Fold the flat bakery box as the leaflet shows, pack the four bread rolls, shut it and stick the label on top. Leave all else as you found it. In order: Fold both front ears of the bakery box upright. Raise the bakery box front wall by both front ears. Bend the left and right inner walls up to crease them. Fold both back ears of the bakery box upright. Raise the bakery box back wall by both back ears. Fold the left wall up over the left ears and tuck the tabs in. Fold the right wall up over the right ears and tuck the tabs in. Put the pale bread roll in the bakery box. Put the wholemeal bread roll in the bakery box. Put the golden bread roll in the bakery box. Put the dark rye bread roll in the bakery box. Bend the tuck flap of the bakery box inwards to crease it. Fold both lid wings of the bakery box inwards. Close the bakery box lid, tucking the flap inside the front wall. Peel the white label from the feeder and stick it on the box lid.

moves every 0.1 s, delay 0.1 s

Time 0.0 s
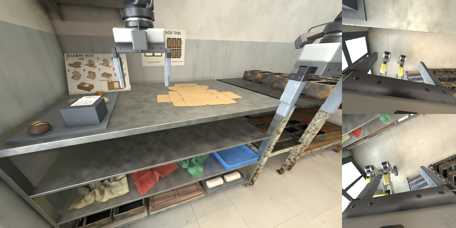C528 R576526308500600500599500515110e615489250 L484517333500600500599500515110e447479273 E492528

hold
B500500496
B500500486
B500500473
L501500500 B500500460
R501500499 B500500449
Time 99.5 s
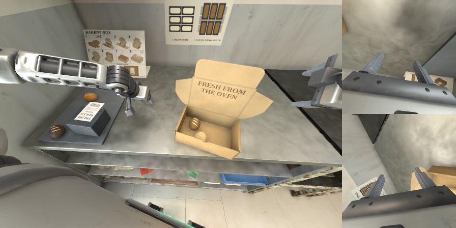C549 R599550322526570566474571434080e628517228 L466590356510585551402500519082e396521305 E519549

L450502516499496500500
L449502516499496501500
L449501517500495501505
L450501517500495500500
L450501517500496500503
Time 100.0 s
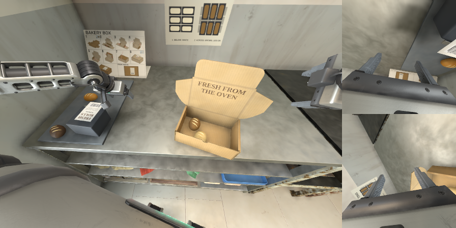C549 R599550322526570566474571434080e628517228 L439591365505586551401500510092e385525290 E519549

L449501517500496500500
L449502516500495500500
L450502516499495501500
L450501516499496501505
L450501517500496500500
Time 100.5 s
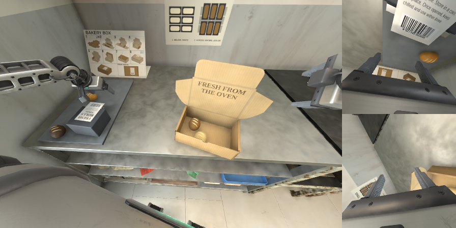C549 R599550322526570566474571434080e628517228 L414592374502586551400500502095e382527283 E519549

L449501517500495500500
L450501517500496501500
L462501513500497501500
L482500506
L496499501500499500503
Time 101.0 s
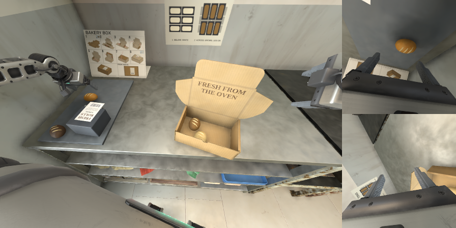C549 R599550322526570566475571434080e628517228 L385593383497587550400500494100e383527286 E519549

hold
hold
hold
hold
L496514504
L492529508
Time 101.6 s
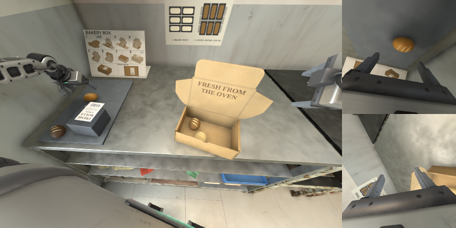C549 R599550322526570566474571434080e628517228 L384593384497587550400500494103e383527286 E519549

L493535510
L496533509
L498526507
L499518505
L500509502
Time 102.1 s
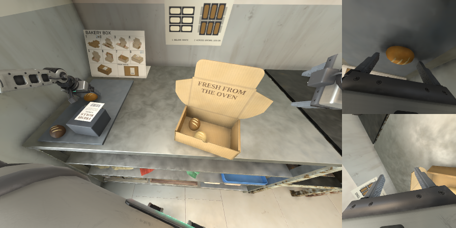C549 R599550322526570566474571434080e628517228 L382609388497587550400500494103e389530296 E519549

hold
hold
L500499500500499500465
hold
hold
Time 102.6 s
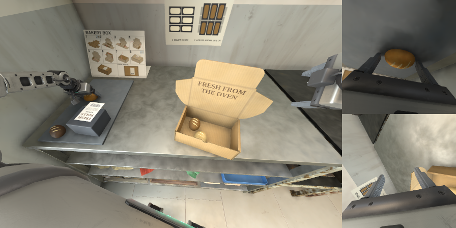C549 R599550322526570566474571434080e628517228 L382611389496587550400500493079e390531297 E519549

hold
L500497499
L502479494
L507461488500501500500
L521462483500502500500
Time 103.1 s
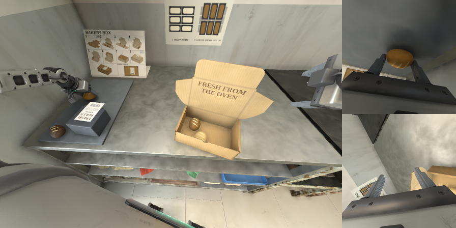C549 R599550322526571566474571434080e628517228 L382605387496587550400500493068e388529295 E519549

L537476481500504500500
L548488482501505500500
L551495482501505500500
L552497482500504500500
L552498482500505500500
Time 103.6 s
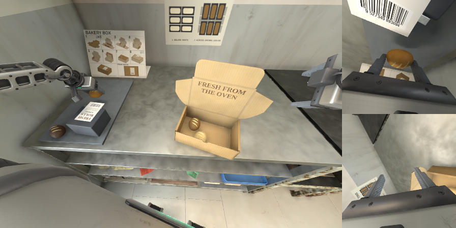C549 R599550322526570566474571434080e628517228 L404595377500586551400499500068e382527284 E519549

L553498482500505499500
L552497482500505499500
L552497481500505500500
L552498481500505500500
Re500500499 L552498482501505499500e510496519
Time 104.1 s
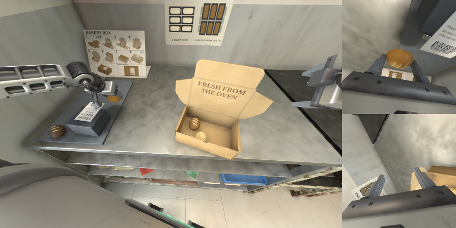C549 R599550322526570566474571434080e628517228 L433594366504586551400499509068e383527286 E519549

L552497482500505499500
L552496483500505500500
L552498482500504500500
L552498482501504499500
Re500501500 L551497481500505499500e528496531
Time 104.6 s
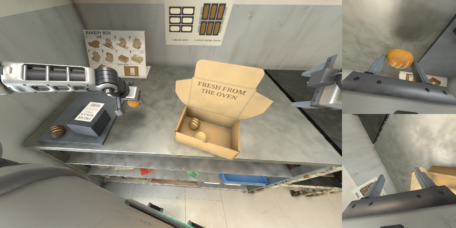C549 R599550322526570566474571434080e628517228 L458592358509585552401500517068e391526299 E519549

L551497481500505500500e532495532
L552497482501505500500e537497532
L552497482500505499500e542498530
L552497482500505500500
L552498482500504500500
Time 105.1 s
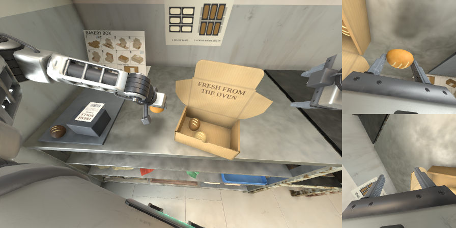C549 R599551322526570566474571434080e628518228 L489591346514585551404500527068e410525316 E519549

L552498482501504500500
Re500500499 L551498483501503499500e552501517
L551498483500503499500e553501513
L552498483500503500500e555502509
L552499483e555502505
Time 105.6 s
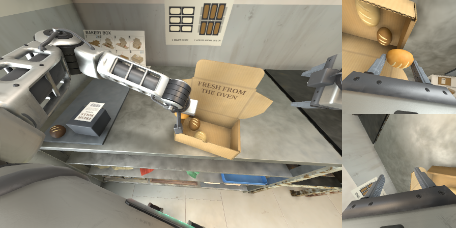C549 R599550322526570566475571434080e628517228 L518590337517584551405500533068e438526327 E519549

L552499483500502500500
L552499483500502499500
L552499483500502499500
L548499484500502500500
L530499490
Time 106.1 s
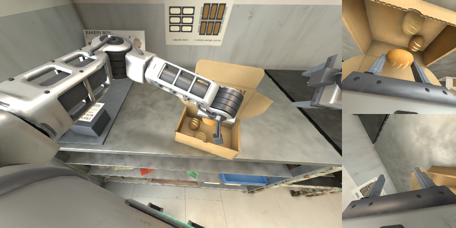C549 R599550322526570566474571434080e628517228 L546589327519584550407500536068e467528326 E519549

hold
hold
hold
L500500500
hold
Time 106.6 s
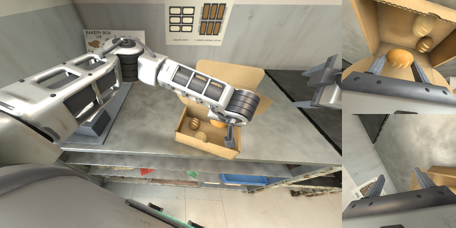C549 R599550322526570566475571434080e628517228 L551589326519584550407500536068e474529323 E519549

L501511503
L502531507e503514498
L504545509e506521496
L504549510
L503541509
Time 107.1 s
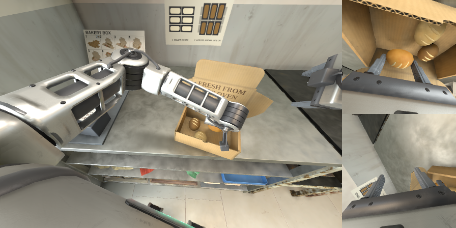C549 R599550322526571566474571434080e628517228 L552603329519584550407500536068e476534322 E519549

L502527505
L501514503501500500521
L500506501
hold
hold
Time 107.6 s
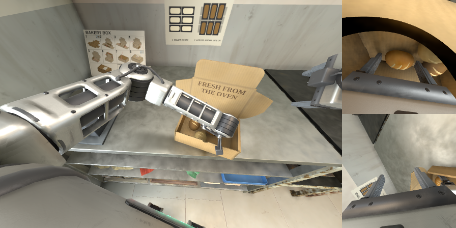C549 R599550322526570566474571434080e628517228 L553614331519584551407499536089e477542320 E519549

L499487498
L498466493
L493452491499499499500
L486450491499498499500e488470508
L474459494498495500500
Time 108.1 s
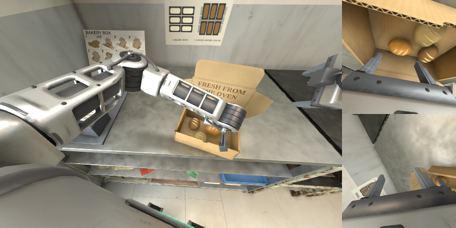C549 R599550322526570566474571434080e628517228 L551599328520584551407500536089e475536323 E519549

L460473498496491500500
L450485502495488499500
L445494504495487499500
L444498504495487499497
L444499504494487499497e450497500
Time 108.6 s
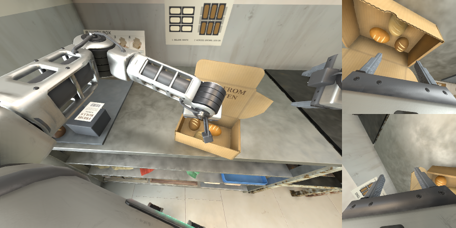C549 R599550322526570566475571434080e628517228 L530588328513587548402504520089e457528327 E519549

L445499504494486499500e449495497
L445498504495486499500
L444499504495487499500
L444498504494487499500
L445499504494487499500
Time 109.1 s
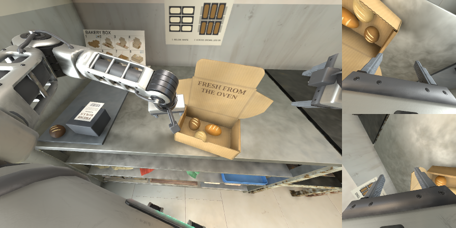C549 R599549322526570566474571434080e628517228 L497586330504591540401508493086e428526324 E519549

L446498504495487499500e449497474
L446498504495487499500e451496469
L445498504495487499500e454498464
L445498504495487499500e457500460
L446498504495488499500e462501458
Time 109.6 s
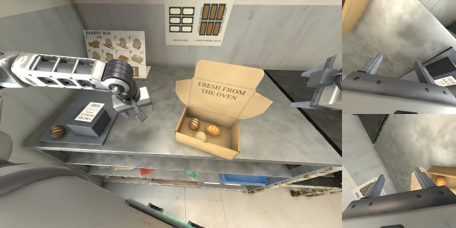C549 R599550322526570566475571434080e628517228 L467586332498595531406508468086e399526308 E519549

L446498503495488499497e468501457
L446498504495487499497
L446497504495487499500
L446498503494487499500
L446498503494487499500
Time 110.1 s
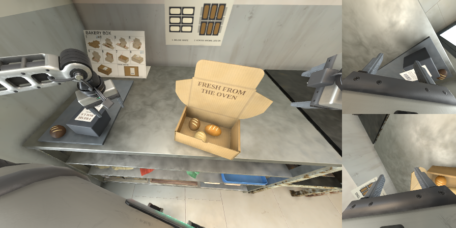C549 R599550322526570566474571434080e628517228 L437585334494598521416507446083e382526284 E519549

L446498504495487499500
L446498503495487499500e494504475
L446498502495488500500e496505479
L447501499496489500500e497504481
L447505494497491500500e497502480
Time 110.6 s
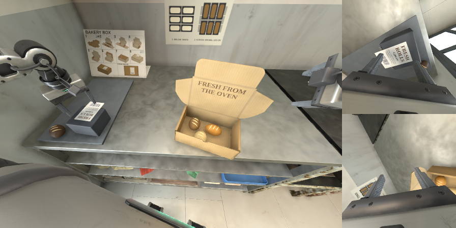C549 R599549322526571566474571434080e628517228 L408583336493599509431502427083e377527269 E519549

L449510488498494500500e497502476
L452514483499496500500e497501472
L454517479499498500497e499502473
L455518477e499501473
L466515482e501502480
